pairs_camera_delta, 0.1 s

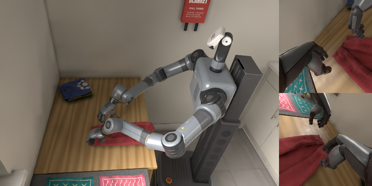R -210 179 1417, -8 77 64, -80 34 -50, 34, tips 17 22 124, 26 72 125, 6 72 124, -15 72 121. L -249 287 1291, -7 76 65, 98 17 -10, 33, tips 17 -22 124, 26 -72 125, 6 -71 125, -15 -72 121. Base. Camera 1156, 8 -76 -65

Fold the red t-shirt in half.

R: position x=+0 y=-18 z=+21 rotation rx=+0.1 ry=+2.0 rz=+0.8 thumb thumb_x=+0 thumb_y=+0 thumb_z=+0 index index_x=+0 index_y=+0 index_z=+0 middle middle_x=+0 middle_y=+0 middle_z=+0 ring ring_x=+0 ring_y=+0 ring_z=+0 | L: position x=-7 y=-19 z=+21 rotation rx=-0.2 ry=+1.9 rz=+1.6 grip=+1 thumb thumb_x=+0 thumb_y=+0 thumb_z=+0 index index_x=+0 index_y=+0 index_z=+0 middle middle_x=+0 middle_y=+1 middle_z=+0 ring ring_x=+0 ring_y=+0 ring_z=+0 | base forward=+0 left=+0 turn_left=+2.0
